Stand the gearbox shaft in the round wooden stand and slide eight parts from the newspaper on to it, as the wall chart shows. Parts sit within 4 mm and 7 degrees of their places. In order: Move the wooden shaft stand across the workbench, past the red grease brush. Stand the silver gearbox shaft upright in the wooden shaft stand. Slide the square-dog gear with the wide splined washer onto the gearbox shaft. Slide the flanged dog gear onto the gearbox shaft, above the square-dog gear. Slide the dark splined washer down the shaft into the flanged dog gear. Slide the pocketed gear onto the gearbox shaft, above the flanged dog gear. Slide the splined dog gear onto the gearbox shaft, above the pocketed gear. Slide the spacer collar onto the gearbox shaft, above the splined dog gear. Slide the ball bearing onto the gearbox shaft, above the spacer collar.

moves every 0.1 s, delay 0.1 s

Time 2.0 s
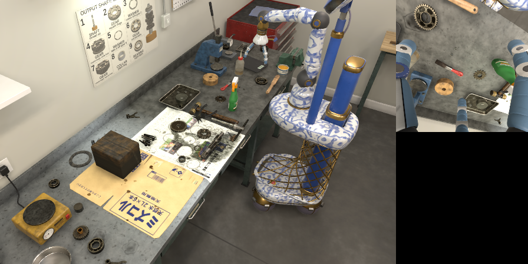C541 R595741709500600500443500418142t500418647i571541647m429541647e658664660

hold
R500497500
R500490500e500491500
R500482500e500482500
R500477500e500477500
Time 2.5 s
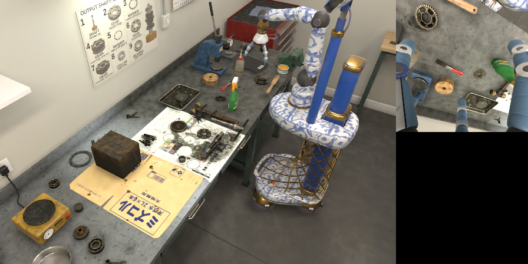C541 R595738709500600500443500418142t500418647i571541647m429541647e659663660

R500477500e500478500
R500479500e500479500
R500487500e499483500
hold
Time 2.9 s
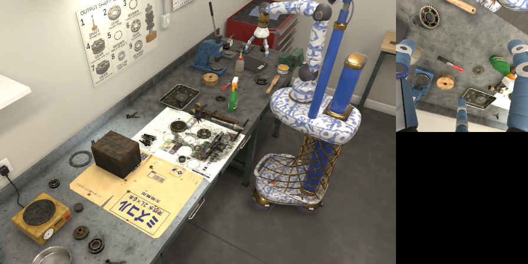C541 R595729709500600500443500418142t500418647i571541647m429541647e658652660

hold
hold
hold
hold
R486502507500504500500t500505500i496498500m504498500
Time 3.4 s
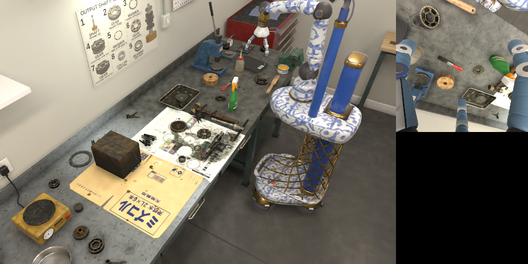C541 R595729709500600500443500418142t500418647i571541647m429541647e658652660

R470506513500509500500
R459516517500512500500t500504500i496498500m504498500
R457526518500514500500t500502501i497498501m503498501
R458533519500515501500t500510502i487492503m513492503
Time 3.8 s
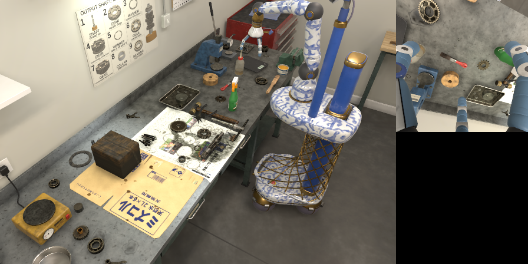C541 R583733715501600500432501426137t500423647i566538647m434538647e638654662

R459537518500515501500t500501500i501500500m499500500
R460539518500515501500t500505501i492495502m508495502
R460539517500515501500t500496499i505503498m495503498
R460538518501515501500t500502500i496498500m504498500
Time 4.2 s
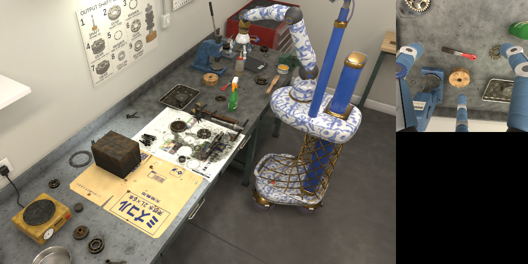C541 R566749723502600499418501443123t500429648i560534649m440534649e616664667

R460538517501514501500t500497499i505503498m495503498e457533513
R460538517500514502500t500498499e460536514
R460538518500515502500t500497499
R460538518501515501500
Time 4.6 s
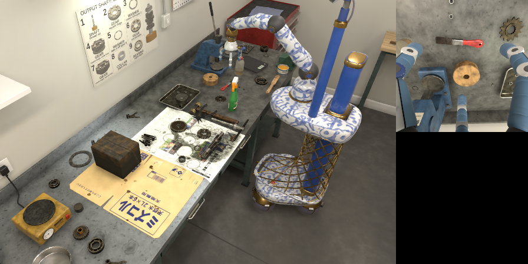C541 R552763729501600499409501458130t500426647i563536648m437536648e602675671

R460538517501515501500
R460537517500515502500
R462536518500515502500
R467531516500512501500
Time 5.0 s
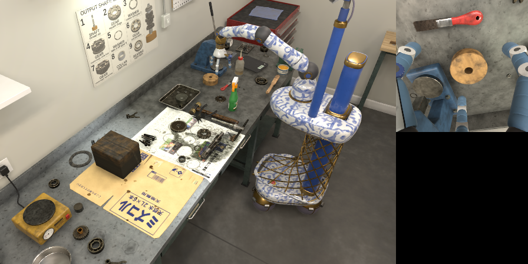C541 R533781738501600499402501482133t500425647i564537647m436537647e587701684

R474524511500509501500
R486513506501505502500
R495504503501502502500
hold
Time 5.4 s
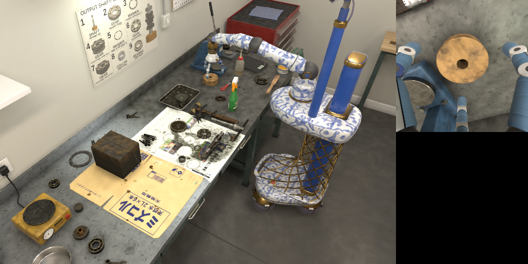C541 R524789742501600500400501492133t500425647i564537647m436537647e585713689

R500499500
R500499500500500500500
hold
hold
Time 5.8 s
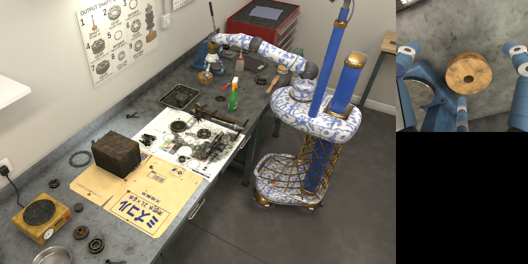C541 R524789742500600500400500493133t500425647i564537647m436537647e585713689

R494499506503500503500t500499500i502501500m498501500
R487499512507501505500t500495500i505503500m495503500
R481498518511501507500
R477498521514501509500
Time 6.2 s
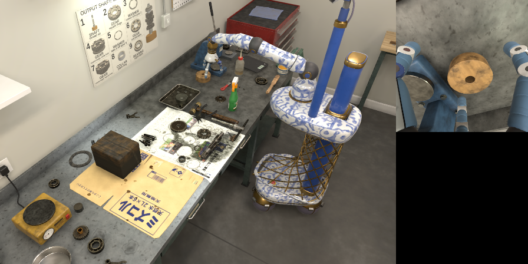C541 R521789745496600507400496493141t500422647i568539647m432539647e585714689

R476498522514501510500
R477499521514501510500
R480504519512501508500
R485510514509500506500
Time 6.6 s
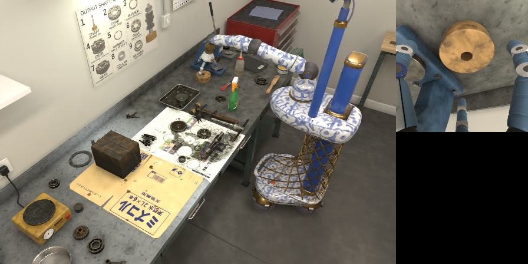C541 R511788755483595526401485492142t500420647i569540647m431540647e583717688

R491516510505500504500
R495518505
R497519503501500501500
R499517502t500503500i498499500m502499500
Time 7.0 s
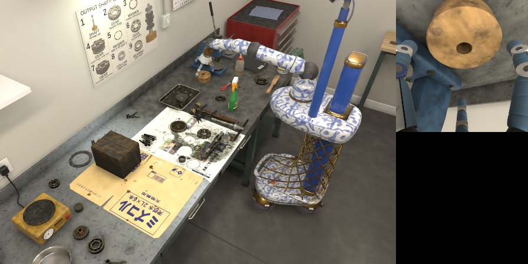C541 R507794758479593531402481491142t500420647i569540647m431540647e583721689

R500510500t500505500i496498500m504498500
R500504499
R500501498t500504499i497498499m503498499
Rt500503500i497498500m503498500
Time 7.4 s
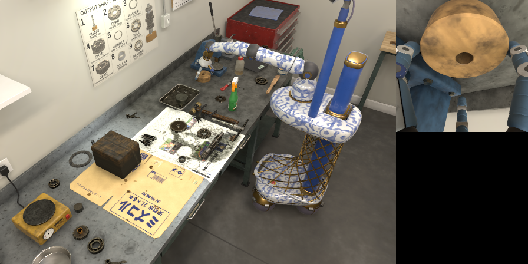C541 R507799759479592532402481491136t500425647i566538647m434538647e583724689

R501500499t500503500i497498500m503498500
R501500499t500503500i496498500m504498500
R501500499t500503500i501500500
R501500499t500503500m503498500
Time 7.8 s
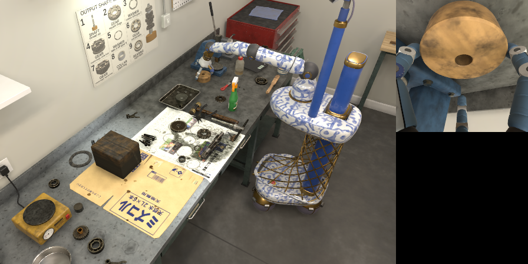C541 R507799758479592532402481491127t500429647i562536647m438536647e582723688

R501500499t500503500i502501500m503498500
R501500499
R501500499t500503501i492496502m507496501
Rt500515502i477487503m521488501
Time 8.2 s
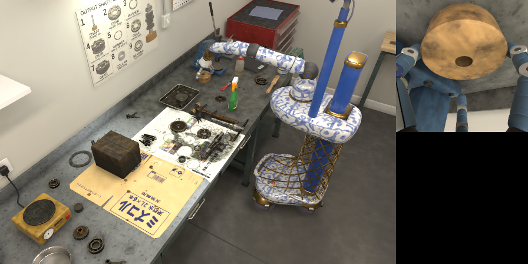C541 R508799758479592532402481491123t500432647i564537647m442533647e582722688

Rt500526501i463479500m533481498
Rt500528500i465477499m530483496
Rt500529498i469471495m521488494
Rt500530497i475466496m508496497
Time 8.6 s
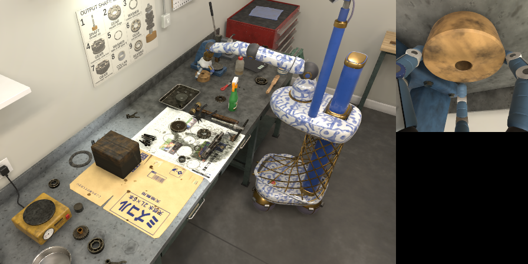C541 R508799758479592532402481491093t500435648i551541648m471517646e582722687

Rt500524498i483467497m493504501
Rt500517499i491470499m483510504
Rt500512500i493476500m479513503
Rt500510501i493482501m488507502
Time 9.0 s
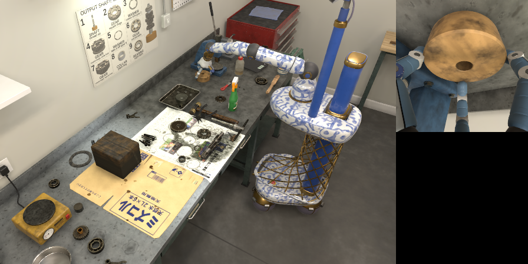C541 R508800758479592532402481491095t500436646i556539647m470518646e582722687

Rt500508501i491487501m492504500
Rt500507501i492490501m494502500
Rt500507500i492491501m494503499
Rt500509501i490489502m499501500
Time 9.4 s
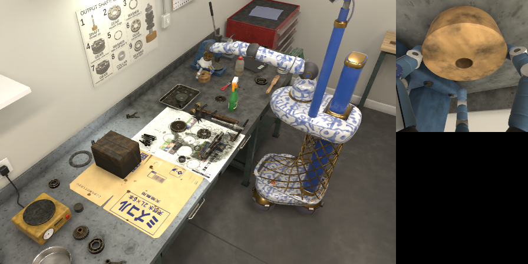C541 R508799758479592532402481491109t500434646i561536646m456525647e582722687

R500498500t500514501i484486502m506497500
Rt500520501i476481501m515491499
Rt500526499i469477499m520488496
Rt500524499i473476499m514492497
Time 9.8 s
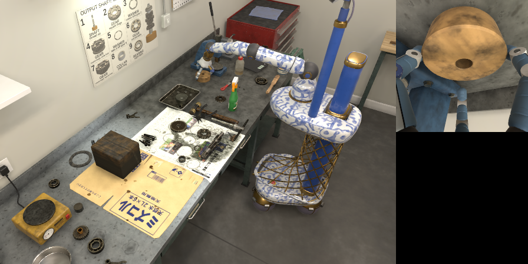C541 R508799758479592532402481491102t500435647i558538646m463521647e582722687

Rt500518500i482477501m501500500
R501496499t499512501i492480502m488507503
R502492498t499509501i494484502m484509503
R504487496t499508500i495488501m487508501e499488490
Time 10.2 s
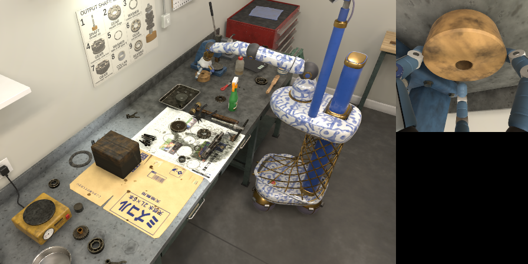C541 R508799758479592532402481491101t500435646i559537646m465520647e582721687

R508483494t500507501i493490501m491505500
R510480492t500506500i493492501m493504499
R512480492t500508501i491490502m498501500
R510485494t500513501i486487502m505497500
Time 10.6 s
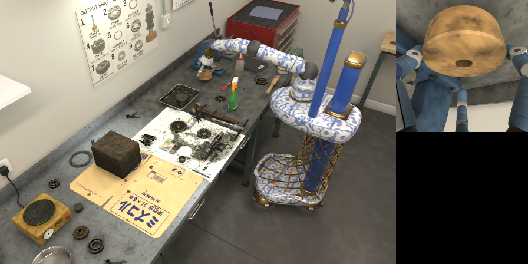C541 R511792755478592532402480491111t500434646i561536646m453527647e583711681

R505492497t500519500i479483501m513492499
Rt500526499i469477499m521488496
Rt500526499i470476499m517490497
Rt500521500i478476500m505497500
